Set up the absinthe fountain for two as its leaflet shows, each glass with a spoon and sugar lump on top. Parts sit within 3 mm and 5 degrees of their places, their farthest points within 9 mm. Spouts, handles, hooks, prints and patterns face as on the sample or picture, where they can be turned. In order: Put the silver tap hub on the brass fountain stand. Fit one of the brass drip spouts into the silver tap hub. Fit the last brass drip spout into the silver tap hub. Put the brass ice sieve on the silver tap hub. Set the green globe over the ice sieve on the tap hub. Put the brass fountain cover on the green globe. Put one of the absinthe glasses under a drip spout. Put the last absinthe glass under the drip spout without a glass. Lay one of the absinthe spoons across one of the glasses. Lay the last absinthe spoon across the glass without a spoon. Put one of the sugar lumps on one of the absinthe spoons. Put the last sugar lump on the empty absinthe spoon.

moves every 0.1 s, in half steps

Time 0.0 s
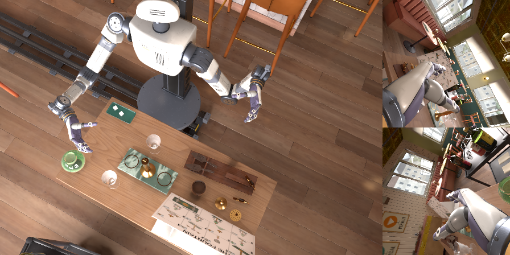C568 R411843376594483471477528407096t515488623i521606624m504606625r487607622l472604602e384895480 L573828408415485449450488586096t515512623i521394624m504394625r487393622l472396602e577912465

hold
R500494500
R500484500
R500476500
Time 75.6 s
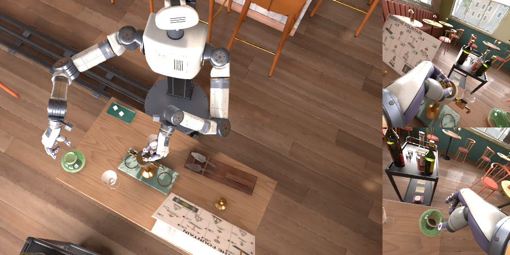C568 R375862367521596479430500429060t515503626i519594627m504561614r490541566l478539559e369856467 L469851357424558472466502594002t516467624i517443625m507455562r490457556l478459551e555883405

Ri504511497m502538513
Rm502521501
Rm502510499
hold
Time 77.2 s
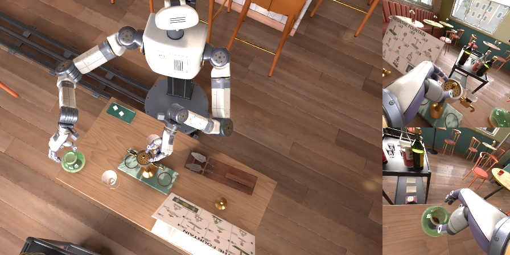C568 R377874366516595475417500444066t515506624i523588626m506588625r490541566l478539559e370862466 L475850359424558472466502594013t515473624i515433625m507458571r490459563l478460557e560884406

L586506507500494500500r500500502
L590520494500492500500m500499502r500500502l501500501
L591538477502490501500l501500501
L588550466502488501500
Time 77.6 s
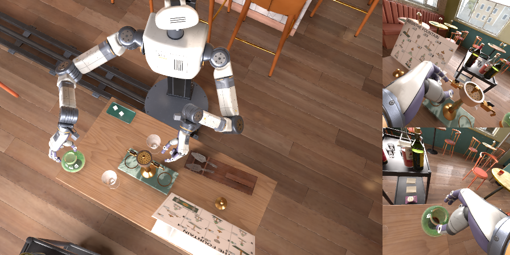C568 R377874366516595475417500444067t515506624i523588626m506588625r490541566l478539559e370862466 L494854358425558468461501592013t515473624i515433625m507458573r490459565l479460558e575888411

L586554459500486500500m500499501r500501501l500501501e573524547
L584558457500486500500e572520551
L584558457500486500500
L584560457500486500500
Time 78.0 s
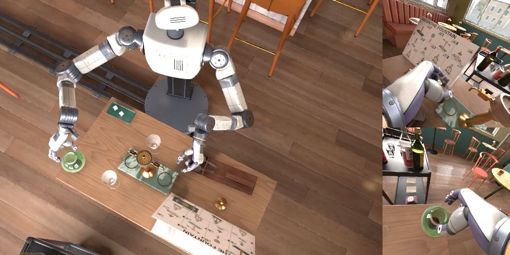C568 R377874366516595475417500444067t515506624i523588626m506588625r490541566l478539559e370862466 L511865349428558461453501588013t515473624i515433625m507457574r490460566l478461559e589893421

L584558457500486500500
L584558457500486500500
L584558457500484500500e543506543
L584560457500484500500t500502500i500498500
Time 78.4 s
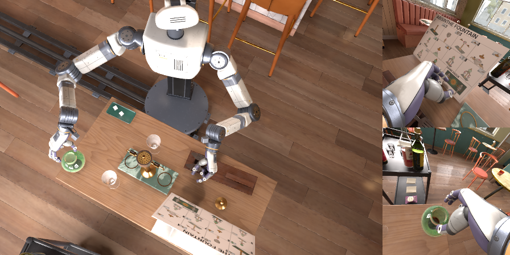C568 R377874366516595475417500444067t515506624i523588626m506588625r490541566l478539559e370862466 L529877340433558454444501583013t515473624i515433625m507457574r490460566l478461559e598895431

L584558457501486502500
L584558459501486502500
L584558457500486500500
L582558458500486500500e516502522
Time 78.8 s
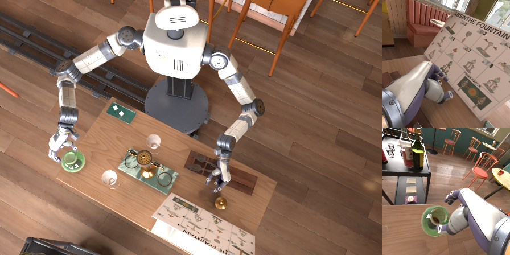C568 R377874366516595475417500444067t515506624i523588626m506588625r490541566l478539559e370862466 L546889331437557448436500577016t515475624i515431625m507457574r490460566l478461559e604896438

L574552462500486500500e514500517
L564544467500488500500
L547532477500490500500
L530520484
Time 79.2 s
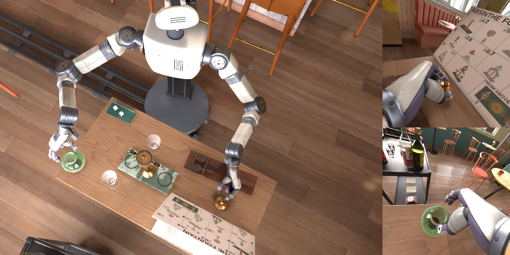C568 R377874366516596475417500444067t515506624i523588626m506588625r490541566l478539559e370862466 L560898324441557443430500572016t515475624i515431625m507457574r490460566l478461559e606896441

L514510494
hold
L500500500
hold
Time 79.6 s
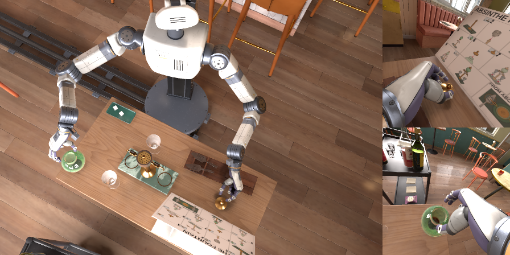C568 R377874366516596475417500444067t515506624i523588626m506588625r490541566l478539559e370862466 L561900323441557443430500571016t515475624i515431625m507457574r490460566l478461559e606897441

hold
hold
R503510497
R506522495502500501500
R506532494
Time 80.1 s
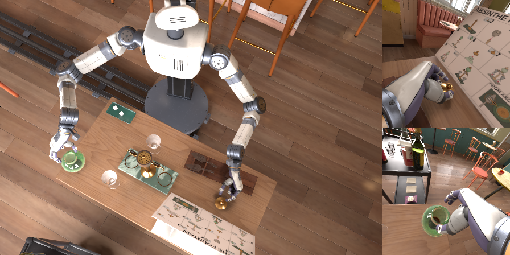C568 R377875366516596475417500444067t515506624i523588626m506588625r490541566l478539559e371863466 L561900323442557443430500571016t515475624i515431625m507457574r490460566l478461559e606897441

R506534494
R506528495
R503518497t500505500i500496500m500495500
R501508498
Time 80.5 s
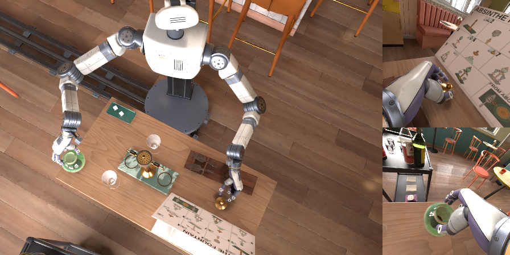C568 R378882364516596476417500444065t515507624i523587626m506587625r490541566l478539559e372865466 L561900323441557443430500571016t515475624i515431625m507457574r490460566l478461559e606897441

R500508500i500496500m500495500
Rt500504500i500496500m500495500
Rt500504500i500496500m500495500
Rt500504500i500495500m500495500
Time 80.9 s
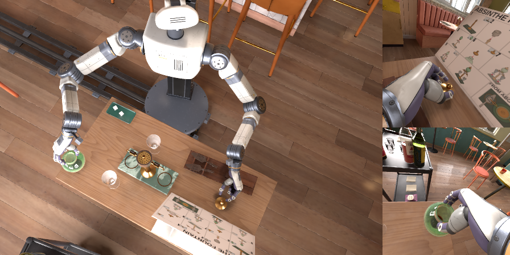C568 R378883364516596476417500444054t515512624i523582626m506581625r490541566l478539559e372865466 L561900323441557443430500571016t515475624i515431625m507457574r490460566l478461559e606897441

Rt500504500i500495500m500499500
Rt500499500i500495500
Rt500506499i500498499m500496499
Rt501520497i500492499m500489498r500500498l501500498
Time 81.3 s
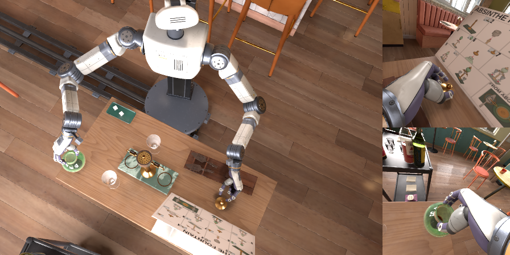C568 R378883364516596476417500444050t515513624i523578625m506578625r490541566l478539559e372865466 L561900323441557443430500571016t515475624i515431625m507457574r490460566l478461559e606897441

Rt503534492i499486497m499484495r500500497
Rt503536491i499483497m499483495l501500497
Rt503536490i498481496m499481494r500500497
Rt503536490r500500497l501500498
R500490500l500500498
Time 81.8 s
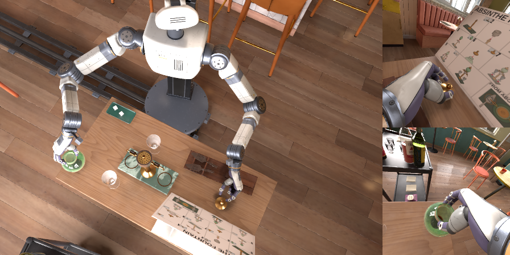C568 R378883364516596476417500444047t515515624i524577625m506578625r490541561l479539556e372865466 L561900323441557443430500571016t515475624i515431625m507457574r490460566l478461559e606897441

R501476498r500500497l500500498
R507454498500498500500
R517432499500494500500r500501497l500501498
R534416498500486500500e503464476
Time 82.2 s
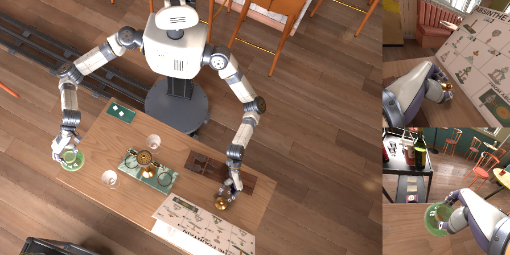C568 R380875364517596477418500443047t515515624i524577625m506578625r490541558l479540554e372863464 L561900323442557443430500571016t515475624i515431625m507457574r490460566l478461559e606897441

R552412495500478500500e507462471
R565412493500474500500r499501499l500501498e513462464
R567412493500472500500
R569410494500472500500
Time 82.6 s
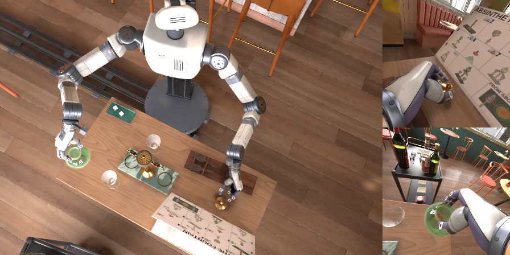C568 R392857363520596480429500430047t515515624i524577625m506578625r490542557l478541551e374855457 L561900323442557443430500571016t515475624i515431625m507457574r490460566l478461559e606897441

R569410494500472500500r500501499
R569410494500472500500
R569412494501472498500
R569414494501472498500
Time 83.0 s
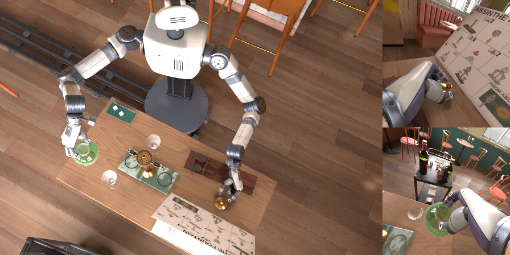C568 R406839362524596484444501417047t515515624i524577625m506578625r490543556l478541551e380846448 L561900323442557443430500571016t515475624i515431625m507457574r490460566l478461559e606897441

R574416491498472499500
R580422493498472499500
R586430493500470500500
R592440493500470500500e549450463
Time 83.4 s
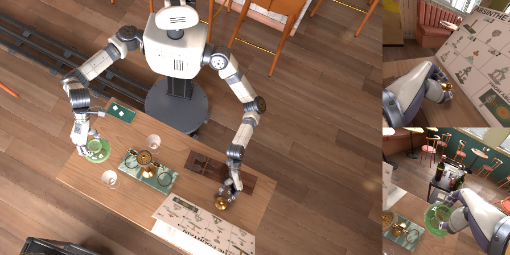C568 R422823360527596489462500408047t515515624i524577625m506578625r490543556l478541551e389836439 L561900323442557443430500571016t515475624i515431625m507457574r490460566l478461559e606897441

R599450491500470500500
R603460490498470499500
R605470490498472499500
R608476489500472500500
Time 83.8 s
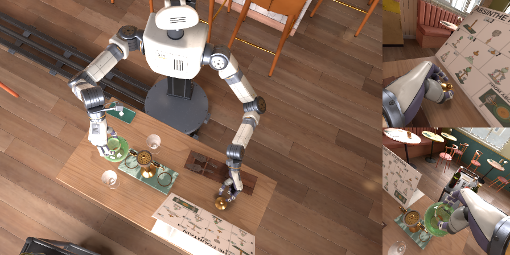C568 R443814358529596495482500402047t515515624i524577625m506578625r490543556l478541551e400829432 L561900323442557443430500571016t515475624i515431625m507457574r490460566l478461559e606897441

R608482489500472500500
R601490491500474500500
R586506493498480499500e536486486
R558520495499486498500e509494497
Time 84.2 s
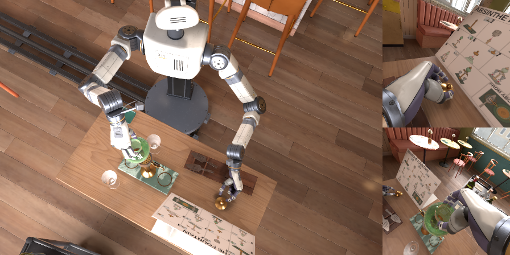C568 R464813357528596500500500400047t515515624i524577625m506578625r490543556l478541551e412825426 L562900323442557443430499571016t515475624i515431625m507457574r490460566l478461559e606897441

R530530499501492498500
R506526500
R500514500
hold
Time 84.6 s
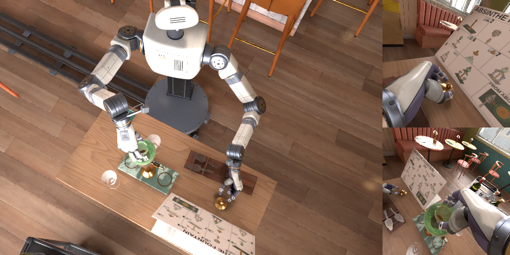C568 R467817356529596502504501400047t515515624i524577625m506578625r490543556l478541551e411827426 L561900323441557443430500571016t515475624i515431625m507457574r490460566l478461559e606897441

hold
hold
R499506504498500499500
R498512508
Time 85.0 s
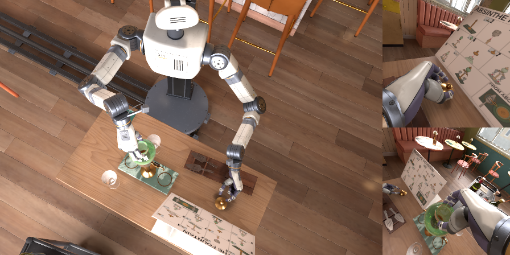C568 R468817356529596502504500400047t515515624i524577625m506578625r490543556l478541551e411827426 L561900323441557443430500571016t515475624i515431625m507457574r490460566l478461559e606897441

R498514508
R499512504499498502500
R500510500
R500510500500500500500
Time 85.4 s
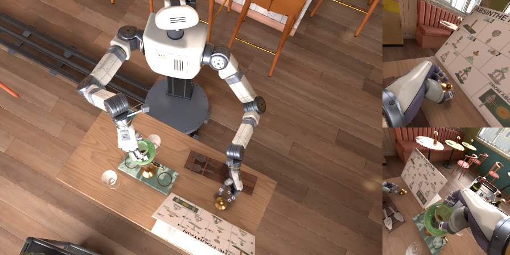C568 R467821357529596501505499400047t515515624i524577625m506578625r490543556l478541551e409830427 L561900323441557443430500571016t515475624i515431625m507457574r490460566l478461559e606897441

R500508500
R500508500
R500506500
hold
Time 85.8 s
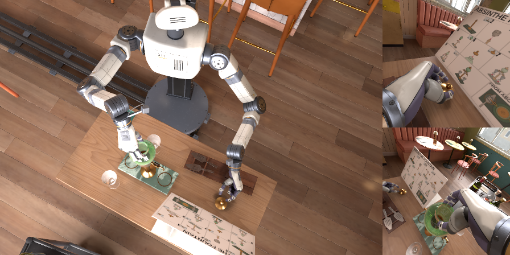C568 R467822357529596501504499400047t515515624i524577625m506578625r490543556l478541551e409831427 L561900323442557443430500571016t515475624i515431625m507457574r490460566l478461559e606897441

hold
hold
R501512498500498500500
R501524496500496500500
R501530496502496501500
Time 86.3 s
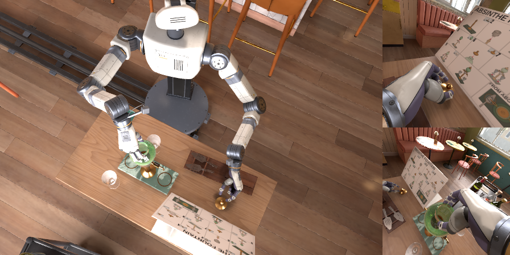C568 R468823357529596501505499400047t515515624i524577625m506578625r490543556l478541551e408832427 L561900323441557443430500571016t515475624i515431625m507457574r490460566l478461559e606897441

R501536496
R500538494504498501500
hold
hold
